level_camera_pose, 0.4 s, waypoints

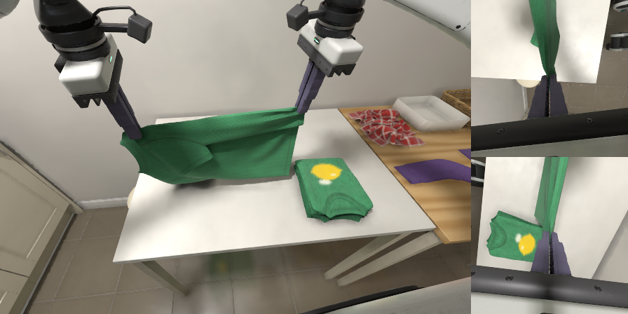R 165 257 411, -4 99 13, -24 -13 96, 3. L -217 258 316, -3 99 13, 24 13 -96, 4. Base. Head -12 47. Camera 536, 0 73 68, 100 0 0
R541564353496599513476487596003 L446565329497599513524513404004 B500500500 E500500

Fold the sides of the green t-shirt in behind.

R541560353495599515471484594001 L447560324495599515529516406000
